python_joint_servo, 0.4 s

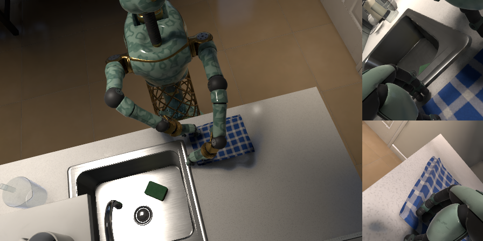R joints 119 6 40 98 -6 -16 -67, 362 39 924, 0 0 -100, 7 100 0, 31, tips 13 17 104, 18 61 105, 3 61 105. L joints 105 2 23 45 16 -56 -92, 487 43 924, 0 2 -100, -7 100 2, 32, tips 12 -17 104, 18 -62 105, 3 -61 105. Torso joints 706. Camera 874 36 2182, -42 -1 -91, 21 97 -11
right.servo_j([2.079, 0.097, 0.694, 1.706, -0.098, -0.285, -1.177])
right.gripper.move(0.031)
right.move_thumb(0.013, 0.017, 0.104)
right.move_index(0.018, 0.061, 0.105)
right.move_middle(0.003, 0.061, 0.105)
left.servo_j([1.825, 0.032, 0.393, 0.794, 0.286, -0.981, -1.601])
left.gripper.move(0.032)
left.move_thumb(0.012, -0.017, 0.104)
left.move_index(0.018, -0.062, 0.105)
left.move_middle(0.003, -0.061, 0.105)
torso.move(0.706)

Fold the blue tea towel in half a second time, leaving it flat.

right.servo_j([2.071, 0.091, 0.690, 1.696, -0.099, -0.292, -1.176])
right.gripper.move(0.022)
right.move_thumb(0.013, 0.021, 0.104)
right.move_index(0.018, 0.056, 0.105)
right.move_middle(0.003, 0.057, 0.105)
left.servo_j([1.810, 0.031, 0.394, 0.777, 0.286, -0.988, -1.603])
left.gripper.move(0.020)
left.move_thumb(0.013, -0.022, 0.104)
left.move_index(0.018, -0.057, 0.105)
left.move_middle(0.003, -0.054, 0.105)
